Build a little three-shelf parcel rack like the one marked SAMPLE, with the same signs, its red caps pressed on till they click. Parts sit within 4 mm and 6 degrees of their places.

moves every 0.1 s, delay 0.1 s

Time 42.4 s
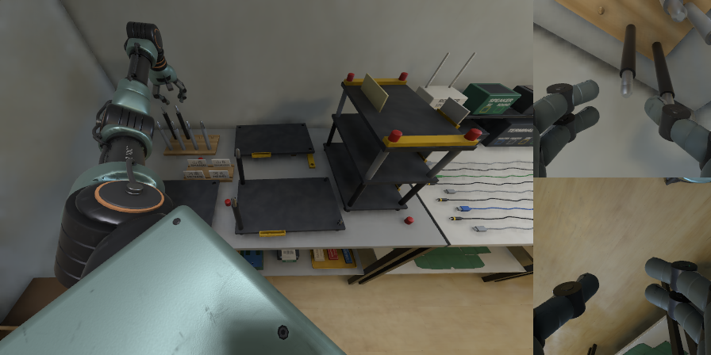C551 R588682216517598498439512578036t500473645i512526647m488526647e535616150 L404595433488594531414506449035t500527645i512474646m488474646e421565341 E540550

L496499503
hold
hold
hold
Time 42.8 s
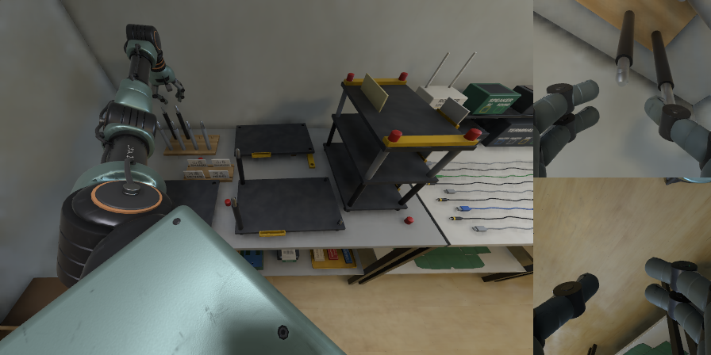C551 R588682216517598498439512578036t500473645i512526647m488526647e535616150 L403595435487594532415505448035t500527645i512474646m488474646e421565341 E540550

hold
L500498498
hold
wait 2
L500508498
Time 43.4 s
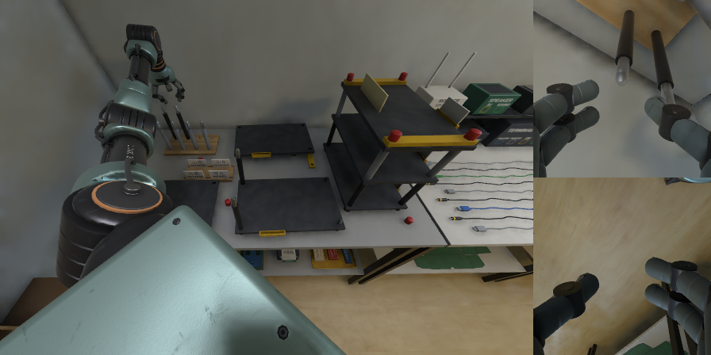C551 R588682216517598498439512578036t500473645i512526647m488526647e535616150 L403595434486594532415505448035t500527645i512474646m488474646e421565341 E540550

L500517498500499499500
L499523498
L499525499
L500525499
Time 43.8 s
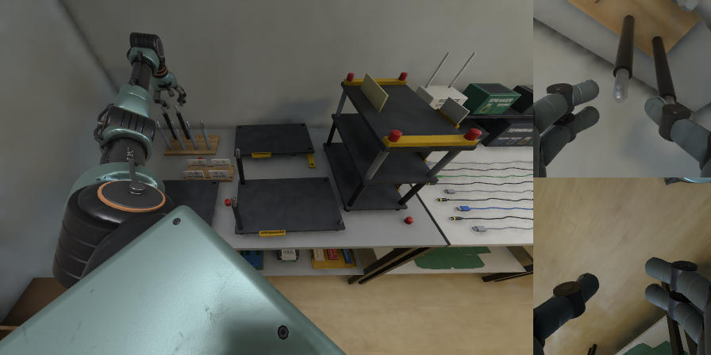C551 R588682216517598498439512578036t500473645i512526647m488526647e535616150 L403602434487594532415506447035t500527645i512474646m488474646e419568339 E540550

L501524498
L500520498
L500516499
L500509499
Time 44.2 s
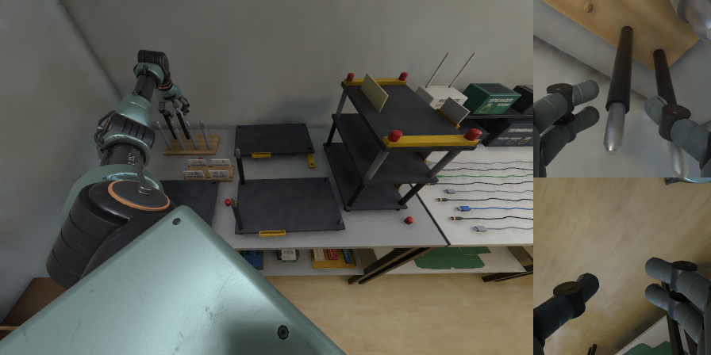C551 R588682216517598498439512578036t500473645i512526647m488526647e535616150 L402612434487594532415506447035t500527645i512474646m488474646e418571338 E540550

hold
L500498498
Lt500497500i500504500m500503500
Lt500489500i500512500m500511500
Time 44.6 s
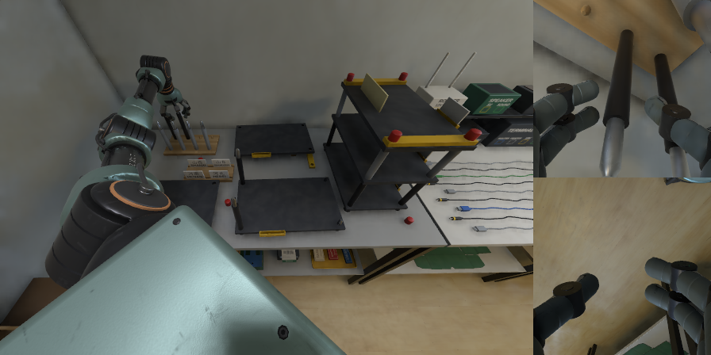C551 R588682216517598498439512578036t500473645i512526647m488526647e535616150 L403614434487594532415506447035t500526645i512474646m488474646e418571337 E540550

hold
Lt500496500i500503500m500504500
Lt500490497i500508498m500507498
Lt500498500i500503500m500502500
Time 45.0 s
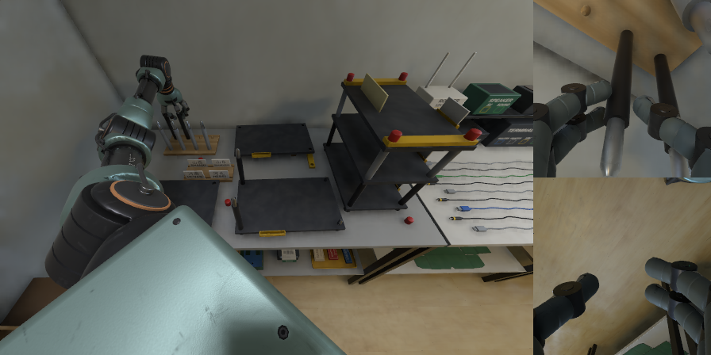C551 R588682216517598498439512578036t500473645i512526647m488526647e535616150 L403614434487594532415506447017t500517645i512483646m488483646e418571337 E540550

Lt500491497i500508498m500507498
Lt500479489i500517492m500517493
Lt500468479i500526486m500526487
Lt500472483i500523488m500522489
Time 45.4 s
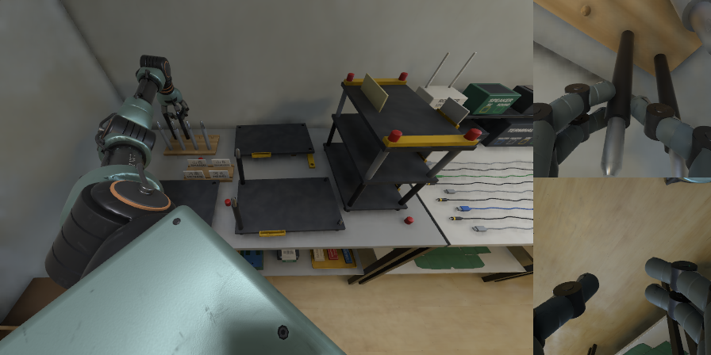C551 R588682216517598498439512578036t500473645i512526647m488526647e535616150 L403614434487594532415506447008t500513644i512487645m488487645e418571337 E540550

Lt500474485i500522489m500521490
Lt500475486i500522490m500520491
Lt500476487i500521490
Lm500519491
Lt500477488i500520491
L500491499m500518492
L500479499t500478488
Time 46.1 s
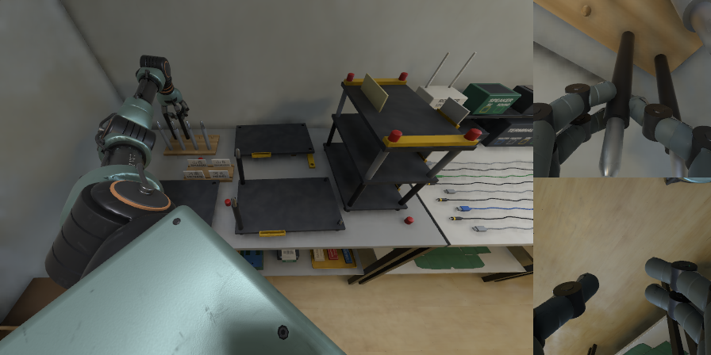C551 R588682216517598498439512578036t500473645i512526647m488526647e535616150 L403614434487594532415506447008t500512643i512487645m488487645e418571338 E540550

L507469497500502500500
L518467495500506500500
L534474493499511500500t500478489i500519492
L551485491498516499500
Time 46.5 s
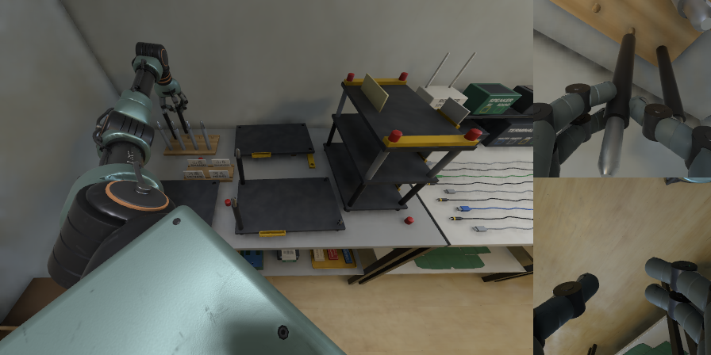C551 R588682216517598498439512578036t500473645i512526647m488526647e535616150 L408603434489594532412506452008t500512643i512487645m488487645e418569338 E540550

L561493490498520498500t500479489m500517493
L564495489498521498500i500518492
L563494489498521497500t500480490m500516493
L565494489498522497500t500481490i500517492
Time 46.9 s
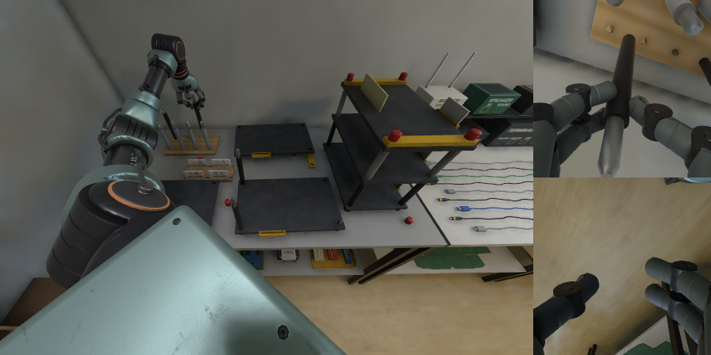C551 R588682216517598498439512578036t500473645i512526647m488526647e535616150 L433600430500595531403507478008t500512644i512487646m488487645e422574339 E540550

L564494489498522498500t500481491i500516493m500515494
L564495489498521498500t500482491
L563495490498520498500
L564494490498521497500m500514494
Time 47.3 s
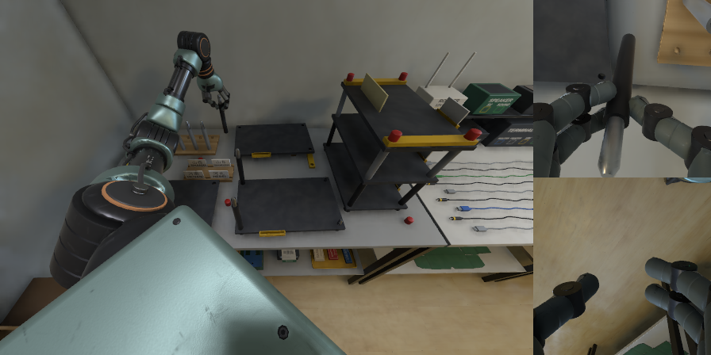C551 R588682216517598498439512578036t500473645i512526647m488526647e535616150 L460598426511596526401510508008t500512644i512487646m488487646e436579343 E540550

L565494489498521497500
L564494489498521498500t500483492i500515493
L564494490498521498500
L563494490498521498500
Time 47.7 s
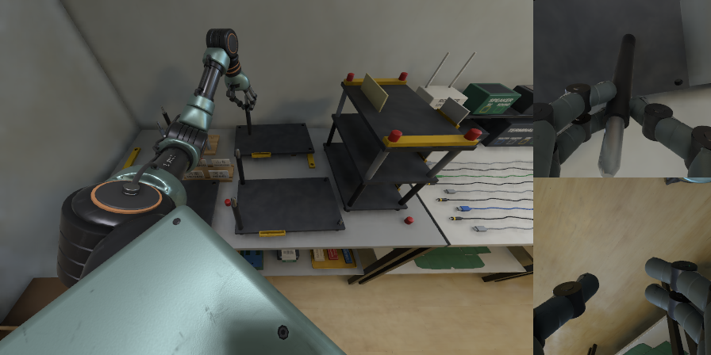C551 R588682215517598498439512578036t500473645i512526647m488526647e535616150 L487596422522596518408513538008t500513644i512487646m488487646e455580347 E540550

L563495490498521498500
L560495490499520498500m500513494
L551495491499517498500i500514494
L538495493500512498500
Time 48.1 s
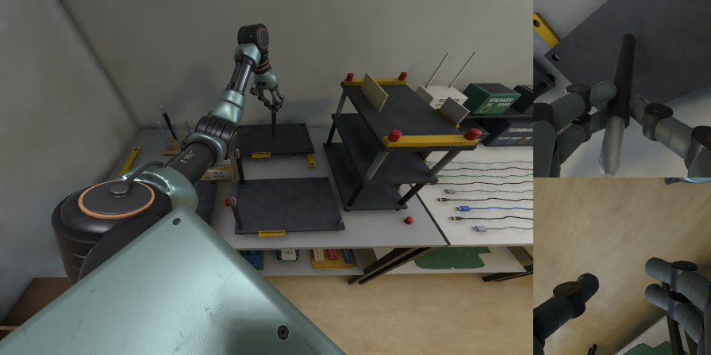C551 R587682215517598498439512578036t500473645i512526647m488526647e535616150 L513595418528596508424517563008t500513644i512487646m488487645e474574347 E540550

L523496496500507499500
L508498498
hold
hold
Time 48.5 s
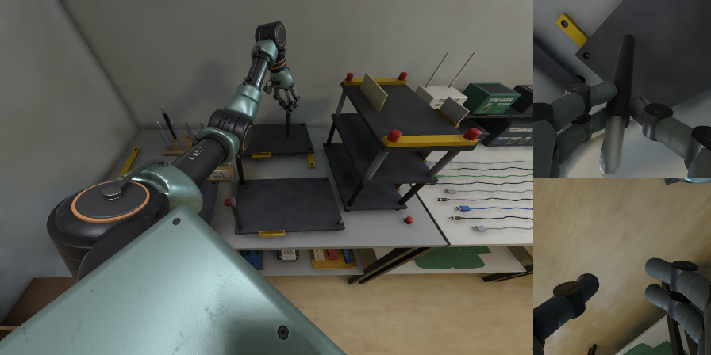C551 R587682215517599498439512578036t500473645i512526647m488526647e535616150 L521594417530595505430518569008t500513644i512487646m488487645e478572347 E540550

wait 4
L499499499
hold
hold
hold
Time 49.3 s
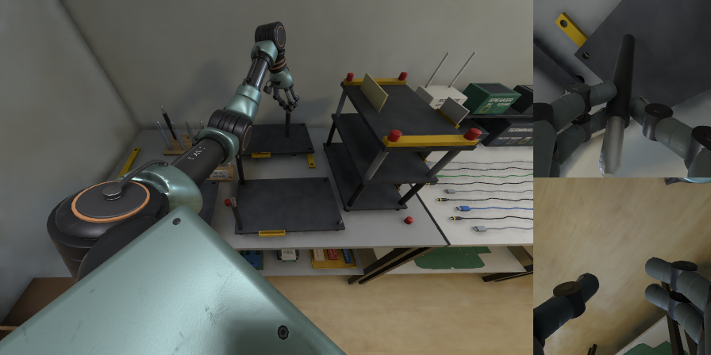C551 R587682215517598498439512578036t500473645i512526647m488526647e535616150 L521594417530595505430518569008t500513644i512487646m488487645e478572347 E540550

B499498504
B497494516
B494487533
B492481550
B490477560
